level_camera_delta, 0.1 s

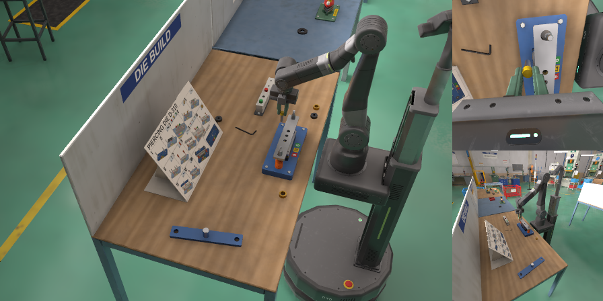R 216 1323 1504, 0 100 1, 95 0 -33, 17. Base. Camera 1493, -1 72 70, 100 2 0

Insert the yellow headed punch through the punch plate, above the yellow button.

R511496454499500500483 B500500500
